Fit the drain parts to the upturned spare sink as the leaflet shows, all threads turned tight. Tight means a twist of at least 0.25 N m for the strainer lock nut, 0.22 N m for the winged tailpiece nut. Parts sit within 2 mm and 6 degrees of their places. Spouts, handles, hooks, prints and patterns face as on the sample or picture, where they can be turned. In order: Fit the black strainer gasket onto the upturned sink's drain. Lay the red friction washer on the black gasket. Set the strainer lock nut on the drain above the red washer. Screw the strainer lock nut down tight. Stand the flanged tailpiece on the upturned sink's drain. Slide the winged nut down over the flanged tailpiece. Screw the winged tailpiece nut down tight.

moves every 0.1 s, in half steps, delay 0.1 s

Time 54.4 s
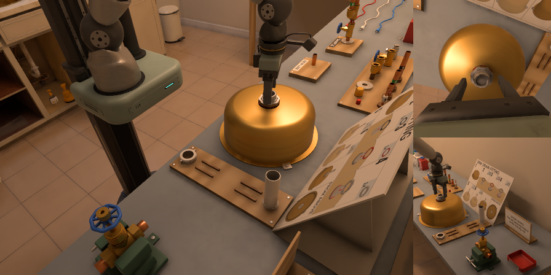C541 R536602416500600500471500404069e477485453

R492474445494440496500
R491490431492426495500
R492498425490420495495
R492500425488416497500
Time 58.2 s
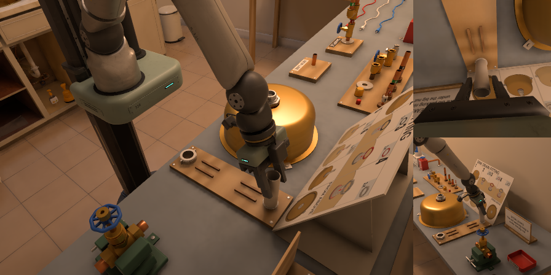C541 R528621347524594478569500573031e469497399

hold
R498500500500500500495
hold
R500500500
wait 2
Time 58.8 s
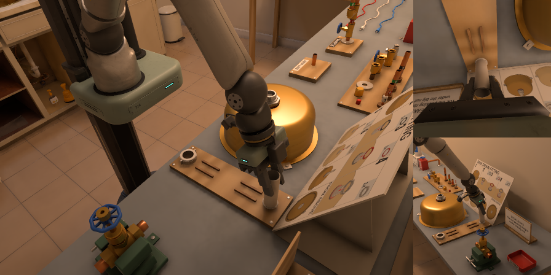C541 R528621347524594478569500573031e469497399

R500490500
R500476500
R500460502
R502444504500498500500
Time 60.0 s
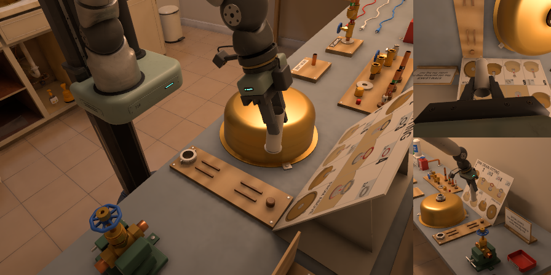C541 R530584363527595483552500585031e452478417

R516494602500486500500
R516500604500486500500
R514502601500486500500
R514500601500486500500
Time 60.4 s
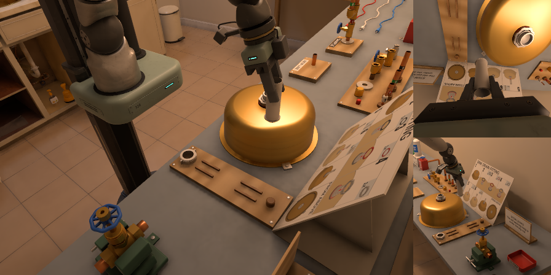C541 R534583386529595486543500590031e450474426

R514500601500486500500
R514500599500488500500
R513504587502488498500
R511506571502490498500
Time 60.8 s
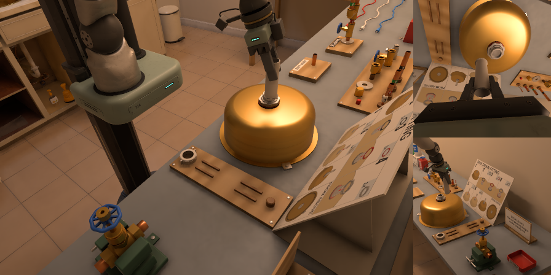C541 R537583408531595489533500594031e449473433

R507512543
R503518518500498500500
R502514502
hold
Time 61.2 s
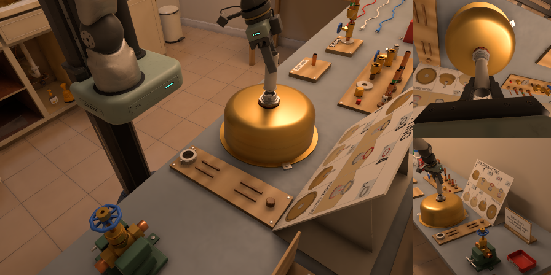C541 R538586416531594490530500595031e451473434

R500500500
hold
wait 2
R500504500
R500508500
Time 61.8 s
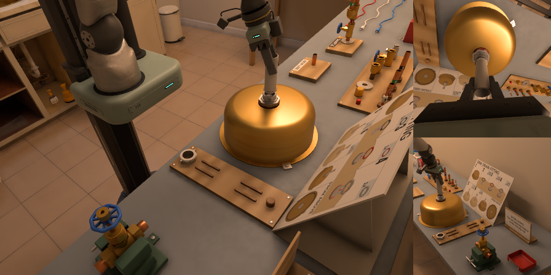C541 R538587416532594490530500595031e451473434

R500510500
R500510500
R500510500
R500510500
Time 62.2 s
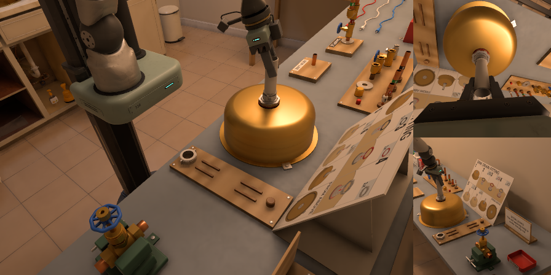C541 R538589416532594490530500595031e452474434

R500508500
hold
R500500500
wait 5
R500500500500500500519
hold
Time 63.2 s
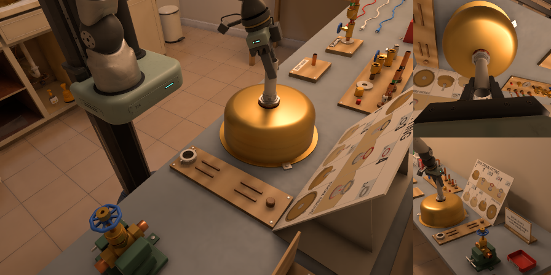C541 R538589416532594490530500595043e453474433

hold
hold
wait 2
R500490500500500500504
R500476500500500500516
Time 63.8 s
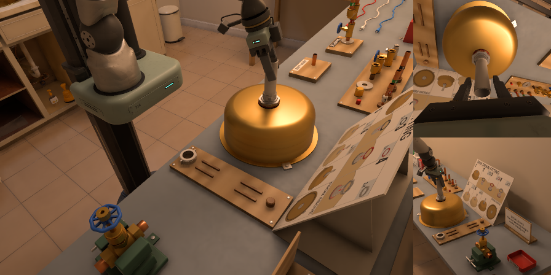C541 R538589416532594490530500595054e452474434

R500454500
R494440498500500502508
R471444488505504508500
R444460476513508515500
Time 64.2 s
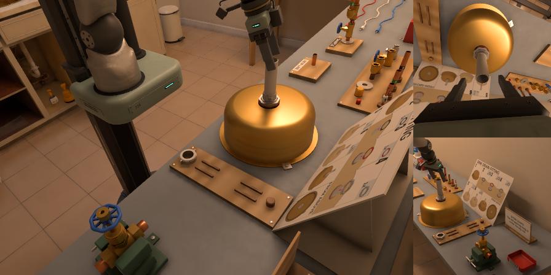C541 R535578415529595491531499595074e445471436

R422484468519512519500
R408506465520512524500
R403514462520514528500
R401516460518514527500
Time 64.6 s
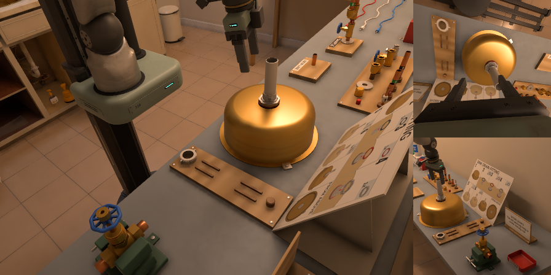C541 R516577407512599503541492591074e439470436

R401520462518514527500
R403526462518514529500
R411540463518514531500
R418554468516514529500
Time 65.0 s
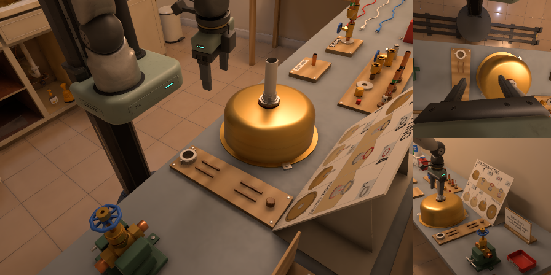C541 R495583399491598517552490585074e440471430

R432568473514512527500
R444580478512512527500
R457590483510510523500
R467594485506508521500
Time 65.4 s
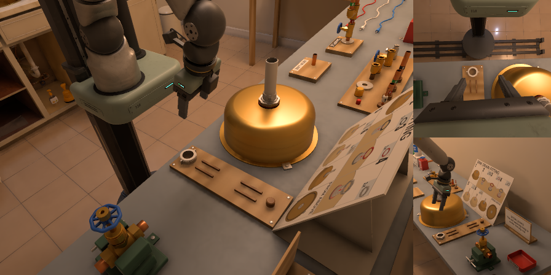C541 R482600393475593528561493579074e451478416

R473596490507508519500
R479596490507506517500
R481584492505506514500
R484568495503504512500
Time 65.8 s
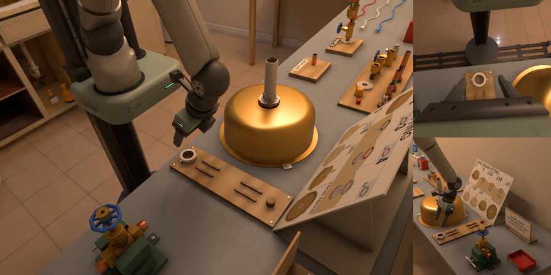C541 R477620391464587534566498575074e463491401

R490546495501504508500
R494528496502502504500
R496512500
R500504500
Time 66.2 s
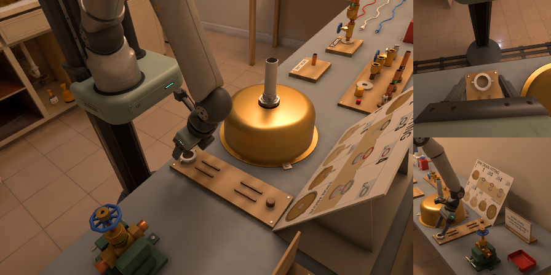C541 R475628391461585536567500574074e468497397

hold
hold
R500500500500500502500
hold
R500500500500500500500
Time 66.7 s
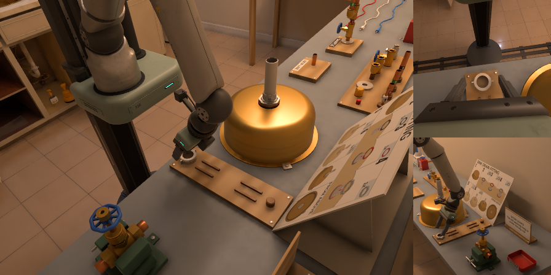C541 R475628391460585536567500574074e468497397

hold
hold
R500508500
R500516500
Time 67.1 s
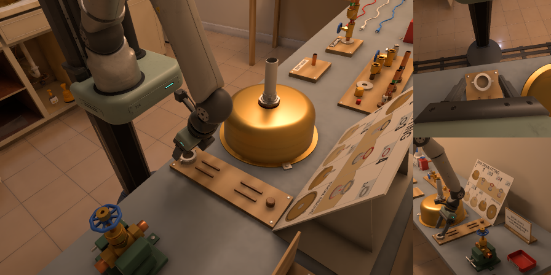C541 R475628391461585536567500574074e468498397

R500526500
R500532500
R500528500
R500518500
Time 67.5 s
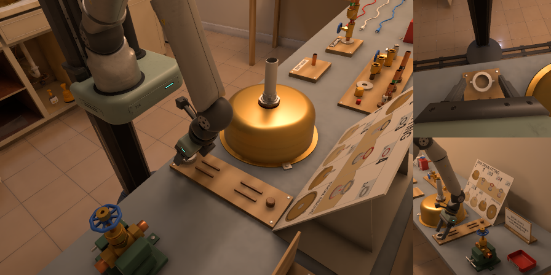C541 R475634390461585536567500574074e471502394

R500510500
hold
hold
R500500500500500500478
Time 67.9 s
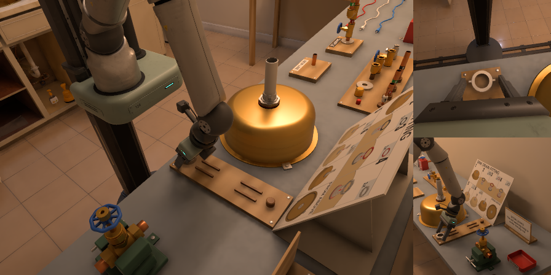C541 R475636390461585536567500574074e471503393

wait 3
R500500500500500500492
hold
hold
R500490500
R500478500
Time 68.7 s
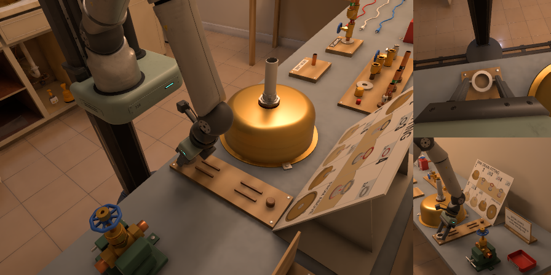C541 R475635390461585536567500574059e471502394

R502462502500492494500
R504450502503482488500
R508440503506466476500
R514434505509450467500
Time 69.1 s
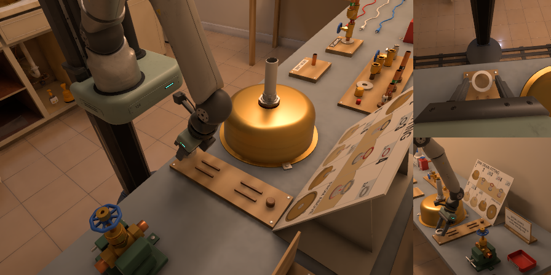C541 R476626391463587533559495580059e464493399

R516424505507436460500
R518416505507428458500
R518412505503424458500
R520412506501420460500
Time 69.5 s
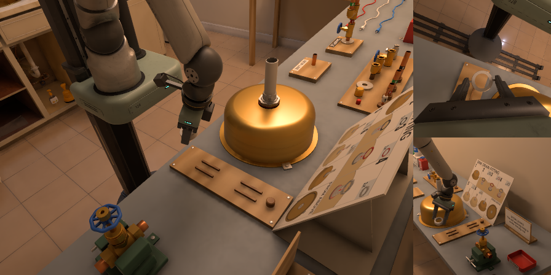C541 R480609392477595523509479597059e447479411

R520412506497418464500
R520414506492418467500
R525420510490418469500
R533428513486416471500
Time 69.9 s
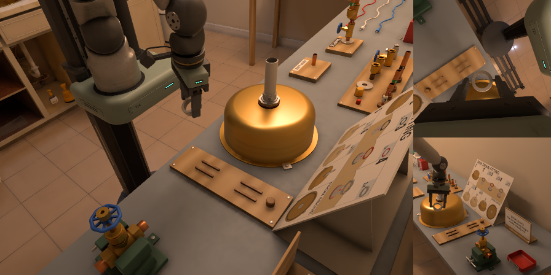C541 R484589393494599509446489583059e433470431

R545440516482416475500
R554450522480416476500
R566462527475418480500
R574472530471418482500
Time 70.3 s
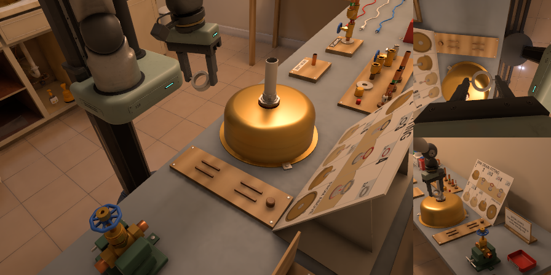C541 R495577398511599497407511534059e428468445

R584486535469418486500
R591494539465420487500
R595498541463422491500
R593498541460426493500
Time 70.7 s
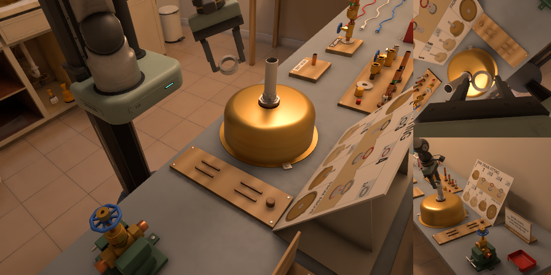C541 R513574406527595484407521469059e430468445

R587498537460432495500
R578498534462440497500
R564502527468454498500
R549506520476466498500
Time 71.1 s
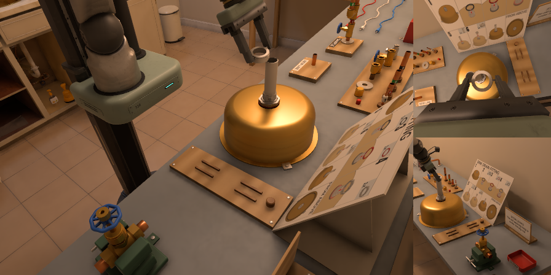C541 R531574414540588473435507425059e437469440

R527512512486480499500
R510516505494492500500
R500512500
hold
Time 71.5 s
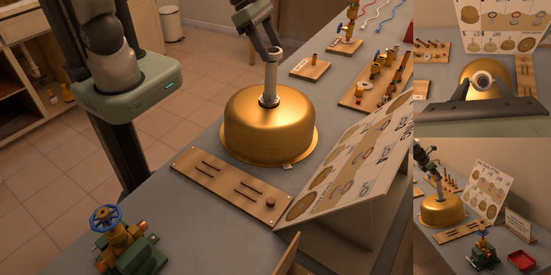C541 R537576416544585471445500417059e440470437

R500502500
hold
hold
hold
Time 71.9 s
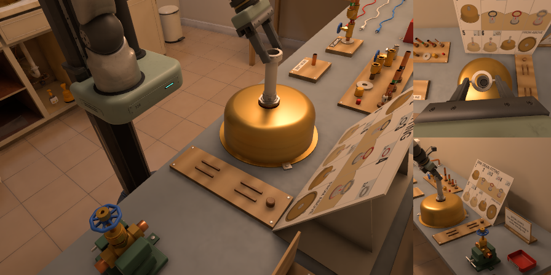C541 R537577416544585471445500417059e441470437

hold
R500504500
R500506500
R500508500
R498510500
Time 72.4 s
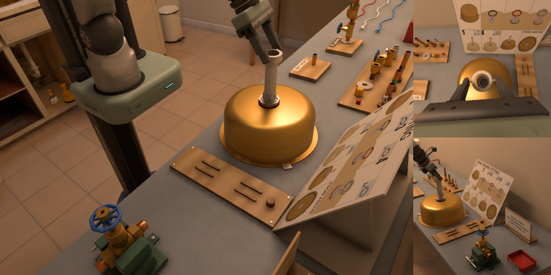C541 R537578416544585471445500417059e441470437

R498510498
R500510500
R500510500
R500510500
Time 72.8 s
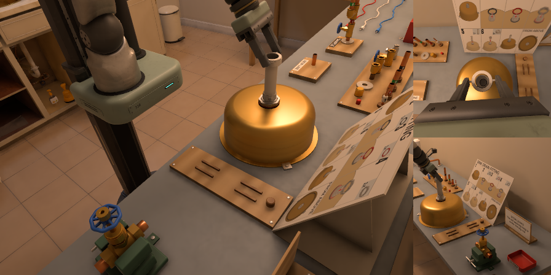C541 R536580416544585471445500417059e443471436

R500510500
R500510500
R500508500
R500508500
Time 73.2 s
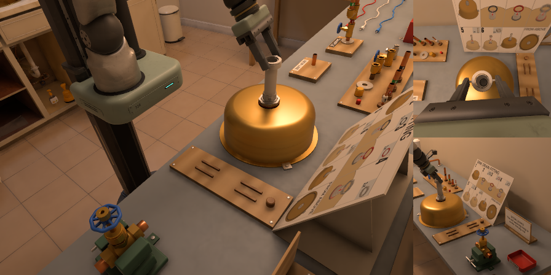C541 R537582416544585471445500417059e444471435

R500510500
R500508500
R500504500
R500502500
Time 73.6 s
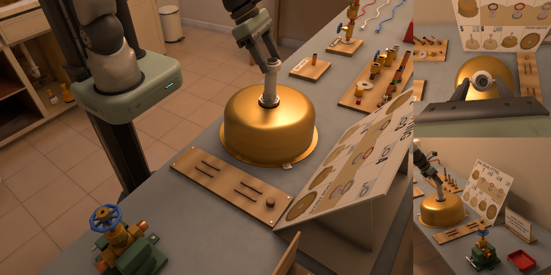C541 R537584416544585471445500417059e445471435

hold
hold
R500504500
R500508500
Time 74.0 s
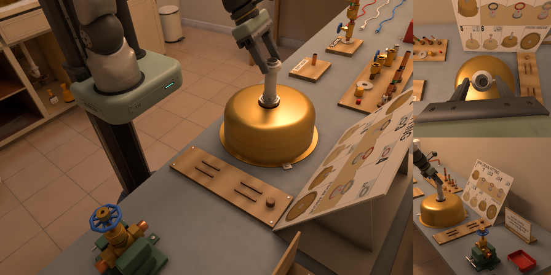C541 R537584416544585471445500417059e446472434

R500516500
R500524500
R500528500
R500530500
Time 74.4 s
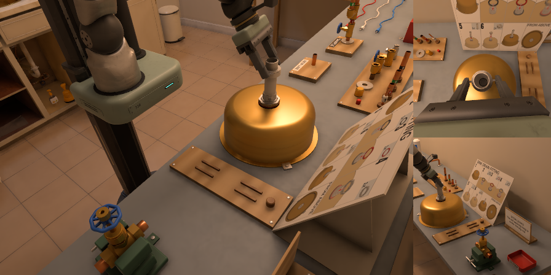C541 R537589416544585471445500417059e449473433

R500532500e523512482
R500534500
R500532500
R500532502
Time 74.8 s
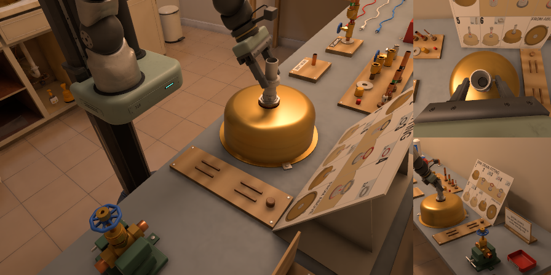C541 R537596416544585471445500417059e455475430

R500530500
R500528500
R498522500
R498516500
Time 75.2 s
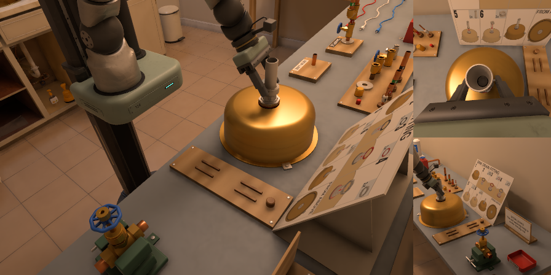C541 R537602416544585471445500417059e460478427

R500510500
R500508500
hold
R500502500500498500500
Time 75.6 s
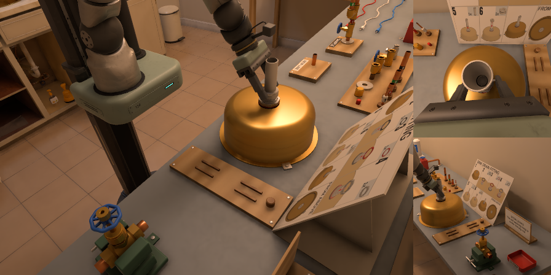C541 R536604416544585471445500417059e461479426

hold
hold
Re501504488
Re498508470
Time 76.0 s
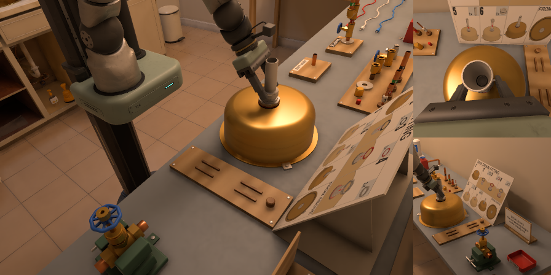C541 R536604416544585471445500416059e461479425

Re497512456
Re496516448
R500504500e494520443
Re495524441
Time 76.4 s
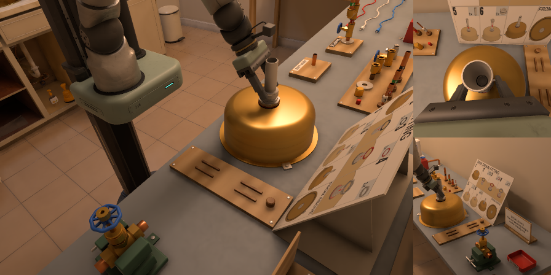C541 R536604416545585471445500416059e459482415

Re495528437
Re495532433
Re493538431
Re495536439
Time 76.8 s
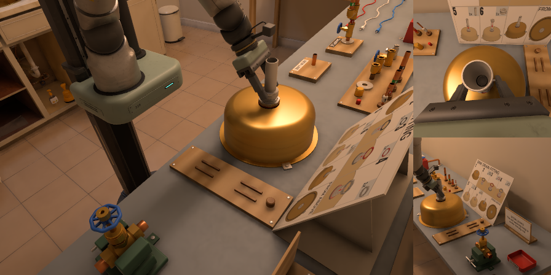C541 R536604416545585471445500416059e457488401

hold
hold
R500502500
hold
hold
